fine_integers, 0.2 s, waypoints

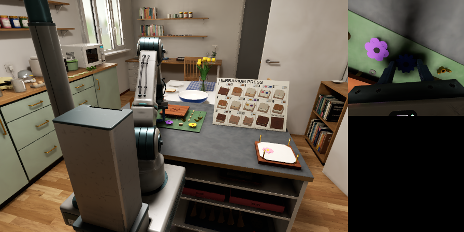R 588 140 34, 0 0 -100, -49 87 0, 49. Base. Camera -451 -258 560, 87 25 -42, 27 -96 -1
58845,14002,3356,7970,-30376,-75,4939,0,0,0

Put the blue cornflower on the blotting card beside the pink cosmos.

58580,12879,5549,7969,-30396,-89,4819,3,0,-4
